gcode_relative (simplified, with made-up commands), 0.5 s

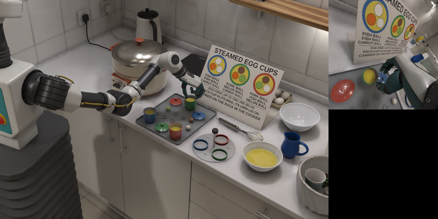R 620 -463 97, 0 0 -100, 47 -88 0, 33, tips 15 23 124, 24 71 126, 6 71 126, -10 41 65, -22 40 59. Base. Camera -952 -1046 1236, 73 34 -59, 42 -91 0

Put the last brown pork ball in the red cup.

G91 G1 X-40.0 Y-16.6 Z0.2 A-0.2 B0.3 C-19.2 S33.3
